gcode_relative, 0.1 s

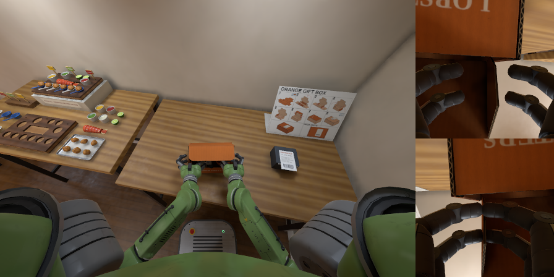R 448 -119 968, 92 -1 -39, 3 100 3, 0, tips 19 -9 130, 18 4 130, -18 6 131, -18 -9 131. L 445 80 967, 92 4 -39, -6 100 -3, 48, tips 18 33 132, 18 -32 131, -18 -32 131, -18 33 131. Base. Head 0 54. Camera 102 -1 1610, 58 0 -81, 0 -100 0

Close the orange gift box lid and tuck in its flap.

T1 G91 G1 X0.0 Y0.0 Z0.0 A0.0 B0.0 C0.0 S0.1
T2 G91 G1 X-17.5 Y-0.8 Z7.1 A0.0 B0.0 C0.0 S47.4
